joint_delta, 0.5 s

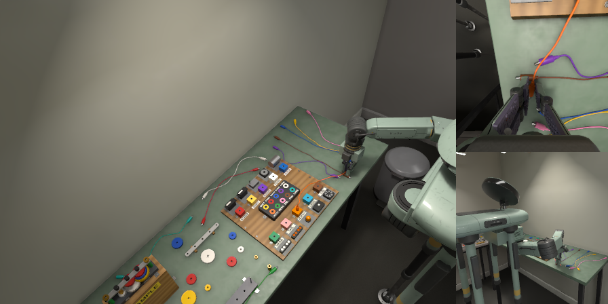R joints 102 104 -83 132 -74 86 122, 509 -192 29, -1 1 -100, 100 -4 -1, 11. Torso joints 582. Base. Camera 209 680 1129, 54 -42 -73, -72 -68 -14

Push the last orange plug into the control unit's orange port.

R510519542500531511504515 B500500500
